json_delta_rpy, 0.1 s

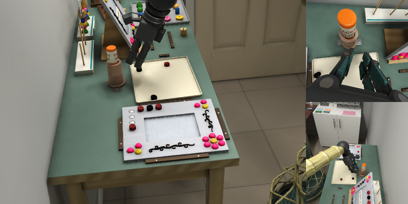R 717 -35 897, 42 -2 -91, -5 -100 0, 26. Camera 409 1018 1510, 20 -79 -58, -98 -20 -6

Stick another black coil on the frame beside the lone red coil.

{"arm": {"position": {"x": 7.1, "y": -13.2, "z": -5.4}, "rotation": {"roll": 0.2, "pitch": -0.2, "yaw": 0.5}}}
